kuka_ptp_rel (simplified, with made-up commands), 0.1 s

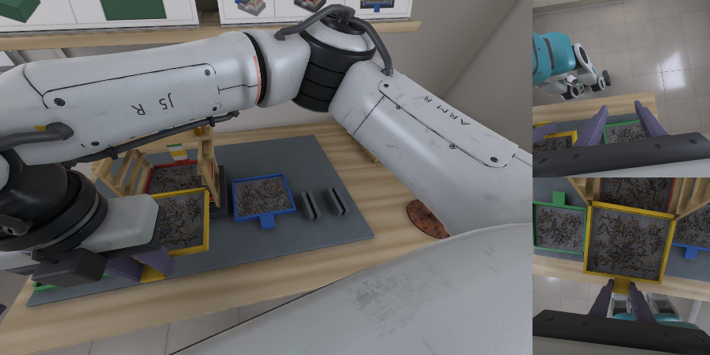R joints 102 -9 -85 97 -77 91 115, 275 123 133, -1 1 -100, -14 -99 -1, 35. L joints 129 75 -110 124 -63 110 42, 279 339 170, -24 3 -97, 14 99 0, 62. Torso joints 367. Base. Camera 142 -26 452, 61 -22 -76, -33 -94 0

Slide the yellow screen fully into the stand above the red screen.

R: PTP_REL {A1 -0.28, A2 0.89, A3 -0.40, A4 -2.28, A5 -0.35, A6 0.34, A7 -3.20}
R: GRIP(25.4)
L: PTP_REL {A1 0.03, A2 0.05, A3 0.01, A4 0.05, A5 0.01, A6 0.02, A7 0.02}
